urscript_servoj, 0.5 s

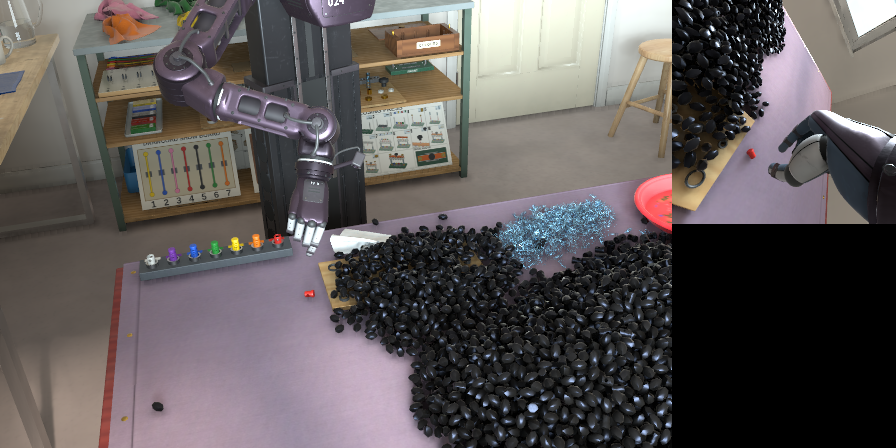R joints 39 54 -68 101 24 -81 75, 452 -307 97, -21 -18 -96, 87 -48 -10, 9, tips 13 24 104, 13 55 105, 5 37 62, -8 33 55, -18 33 50. Torso joints 724. Base. Camera 1402 -781 733, -76 42 -49, 52 85 -7
servoj([0.6778, 0.9457, -1.1790, 1.7580, 0.4135, -1.4116, 1.3153])
rq_move(227)
set_thumb([0.013, 0.024, 0.104])
set_index([0.013, 0.055, 0.105])
set_middle([0.005, 0.037, 0.062])
set_ring([-0.008, 0.033, 0.055])
set_little([-0.018, 0.033, 0.050])
set_torso([0.724])
set_base([0.000, 0.000, 0.0000])

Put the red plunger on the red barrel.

servoj([1.1948, 0.6818, -2.0403, 1.4676, 0.6570, -1.4181, 1.7095])
set_little([-0.018, 0.033, 0.049])
set_torso([0.723])
set_base([0.000, 0.000, 0.0002])
